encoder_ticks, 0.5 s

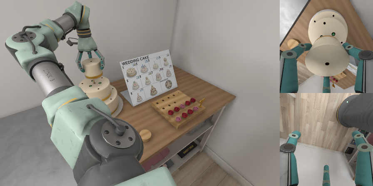R joints -18 130 29 110 -83 99 93, 385 -350 358, 0 0 -100, 0 100 0, 142, tips 0 -82 147, 71 41 147, -71 41 147. L joints 63 122 -60 65 -126 128 -9, 35 772 303, 0 -1 -100, 1 100 -1, 90, tips 0 56 147, 45 -25 147, -45 -25 147. Torso joints 362. Base. Head 70 37. Camera 52 84 611, 27 75 -60, 94 -34 0
1848,3526,2376,3299,1105,3178,3111,142,0,-82,147,71,41,147,-71,41,147,2770,3441,1366,2791,619,3505,1950,90,0,56,147,45,-25,147,-45,-25,147,362,0,0,2048,2845,2469

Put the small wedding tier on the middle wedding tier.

1848,3525,2375,3299,1104,3178,3110,142,0,-82,147,71,41,147,-71,41,147,2774,3426,1343,2732,625,3476,1914,75,0,47,147,34,-18,146,-34,-18,145,362,0,0,2048,2844,2469
